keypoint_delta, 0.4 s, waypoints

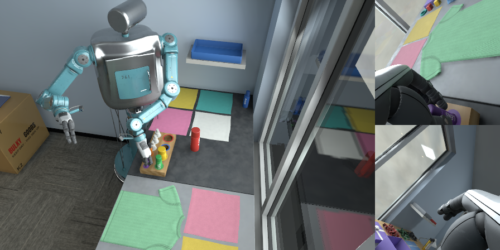R -465 810 770, 33 67 -67, 30 -74 -60, 96, tips 15 -12 123, 21 106 124, 4 106 125. L -205 1117 907, -2 100 3, -63 -4 78, 10, tips 15 -34 124, 21 -58 125, 4 -59 125. Base. Camera 1193, 1 68 73, 100 -2 0

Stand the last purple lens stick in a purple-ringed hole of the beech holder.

R500500500t500500500i500500500 L500510500506500492494500508t500493498i499503499m501505498 B500500500
